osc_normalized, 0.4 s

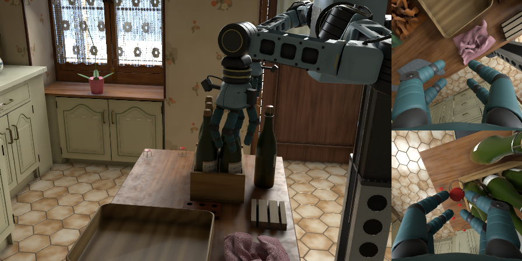R 299 -263 311, 1 0 -100, 21 98 0, 25, tips 19 -20 131, 19 21 131, -19 13 129, -19 -13 129. L 307 439 393, 0 0 -100, -52 -85 0, 38, tips 19 27 131, 19 -27 131, -19 -27 131, -19 26 131. Base. Camera 245 1291 724, 16 -93 -34, -98 -17 1

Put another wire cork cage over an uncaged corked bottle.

[0.130, 0.455, 0.308, 0.005, 0.008, 0.148, 0.82, 0.000, 0.000, 0.000, 0.000, 0.000, 0.000, 0.000, 0.000, 0.000, 0.000, 0.000, 0.000, 0.002, 0.002, -0.001, 0.000, 0.000, 0.000, 0.32, 0.000, 0.000, 0.000, 0.000, 0.000, 0.000, 0.000, 0.000, 0.000, 0.000, 0.000, 0.000, 0.000, 0.000, 0.000]
